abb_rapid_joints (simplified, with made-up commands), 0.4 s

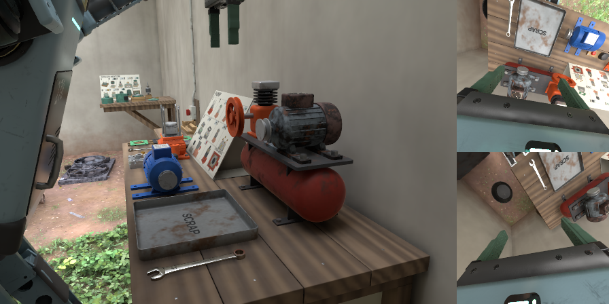R joints 37 123 4 121 -43 79 -130, 326 -363 458, 14 22 -96, 36 89 26, 110. L joints 140 15 -96 90 -60 92 -105, 433 19 428, 0 0 -100, 0 100 0, 110. Torso joints 466. Base. Camera 185 -695 378, 32 91 -26, 94 -34 -2
T_ROB_R: MoveAbsJ [36.7,123.0,3.7,121.2,-43.5,78.8,-130.4], v10, fine, tool0;
T_ROB_R: g_MoveTo 110.0;
T_ROB_L: MoveAbsJ [139.8,14.7,-96.4,90.4,-60.0,91.6,-105.5], v10, fine, tool0;
T_ROB_L: g_MoveTo 110.0;
Set_torso [465.8];
Set_base [0.0,0.0,0.0];

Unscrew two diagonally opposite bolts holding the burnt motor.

T_ROB_R: MoveAbsJ [47.3,110.5,-7.7,115.4,-47.1,78.9,-117.2], v150, fine, tool0;
T_ROB_L: MoveAbsJ [140.0,14.7,-96.3,90.2,-60.0,91.8,-105.5], v10, fine, tool0;
Set_base [-0.2,0.1,0.0];
